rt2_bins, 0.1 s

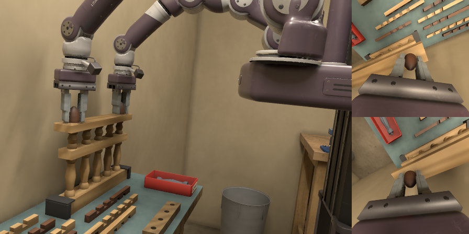R 564 -143 259, 0 0 -100, 28 96 0, 31. L 567 121 260, 0 0 -100, 59 81 0, 31. Base. Camera 97 793 382, 27 -95 -13, -96 -28 9

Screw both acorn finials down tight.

0 128 128 128 128 128 82 253 128 128 128 128 128 82 253 128 128 128
